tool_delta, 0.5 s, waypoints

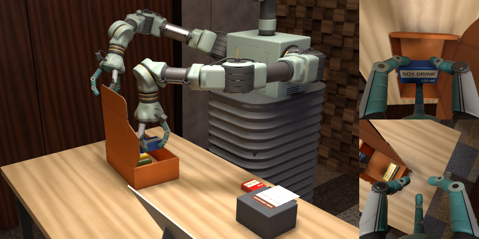R -278 430 1477, -24 87 -44, -53 26 81, 44, tips 0 -30 147, 26 15 146, -26 15 147. L -101 540 1259, 1 100 -1, -47 0 -88, 54, tips 0 33 146, 28 -15 145, -35 -20 147. Base. Camera 657, 0 34 94, 100 1 0

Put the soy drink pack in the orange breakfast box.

R500500500500500500499i500500500m501500500 L485506536500499505485t500495499i491500498m515507496 B500500500
